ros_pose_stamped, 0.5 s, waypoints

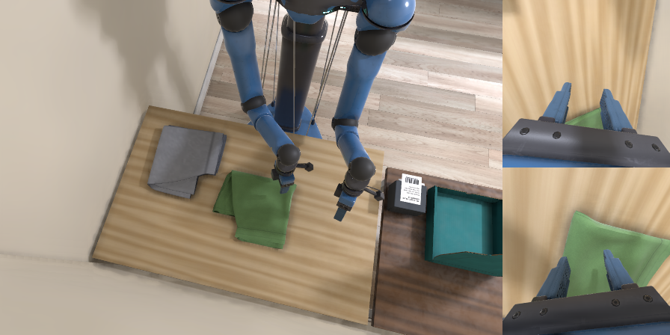R 460 40 81, 16 -1 -99, 88 46 14, 55. L 538 266 159, 42 0 -91, 87 -28 40, 48. Base. Camera 823 24 1280, -32 -9 -94, -23 97 -2
right_pose: {position: {x: 0.4605, y: 0.0395, z: 0.0814}, orientation: {x: 0.519, y: 0.851, z: 0.040, w: 0.071}}
right_gripper: {position: 0.0549}
left_pose: {position: {x: 0.5383, y: 0.2664, z: 0.1591}, orientation: {x: 0.782, y: 0.585, z: 0.172, w: 0.127}}
left_gripper: {position: 0.0484}
base: {forward: 0.0000, left: 0.0000, turn_left: 0.000}

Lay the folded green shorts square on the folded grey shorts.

right_pose: {position: {x: 0.4359, y: 0.0571, z: 0.0683}, orientation: {x: 0.697, y: 0.714, z: 0.051, w: 0.049}}
right_gripper: {position: 0.0489}
left_pose: {position: {x: 0.5334, y: 0.2678, z: 0.1615}, orientation: {x: 0.789, y: 0.571, z: 0.184, w: 0.132}}
base: {forward: 0.0001, left: 0.0000, turn_left: 0.000}
